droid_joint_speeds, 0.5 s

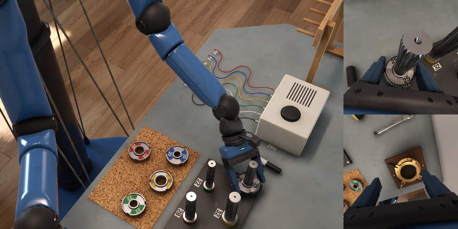R joints 50 5 111 2 -112 150, 331 -505 188, 6 -2 -100, -33 -94 0, 94. L joints -23 23 48 30 -29 140, 623 -73 49, 54 -49 -69, -67 -74 0, 70. Torso joints 805. Base. Camera 641 -656 1093, -24 55 -80, 92 39 -1

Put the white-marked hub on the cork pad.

[0.00, 0.00, 0.00, 0.00, 0.00, 0.00, 0.00, 0.00, -0.05, 0.15, -0.07, -0.09, 0.08, 0.36, 0.000, 0.000, 0.000, 0.000]
